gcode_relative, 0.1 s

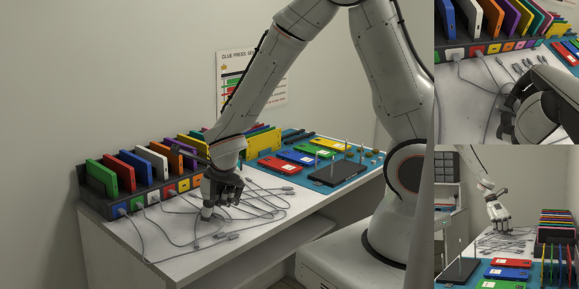R 521 182 11, 4 22 -97, 72 -69 -12, 0, tips 24 52 154, 26 80 156, 9 63 89, -14 60 80, -31 59 72. Base. Camera -317 684 572, 79 -51 -34, -55 -84 -2

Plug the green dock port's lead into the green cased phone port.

G91 G1 X0.9 Y5.4 Z7.6 A2.6 B1.5 C-2.1 S0.0
